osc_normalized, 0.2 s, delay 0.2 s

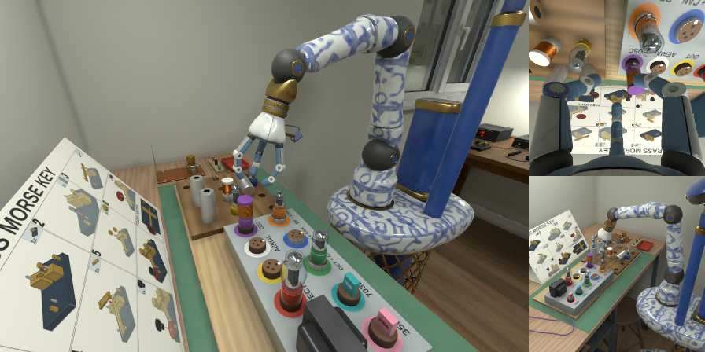R 522 44 183, 33 4 -94, 35 92 16, 53, tips 0 -34 146, 30 17 147, -30 17 146. Base. Camera 704 531 434, -36 -83 -44, -92 39 1

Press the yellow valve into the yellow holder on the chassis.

[0.048, -0.185, -0.091, -0.012, 0.206, 0.079, 0.25, 0.000, 0.000, 0.000, 0.000, 0.000, 0.000, 0.000, 0.000, 0.000, 0.000, 0.000, 0.000]
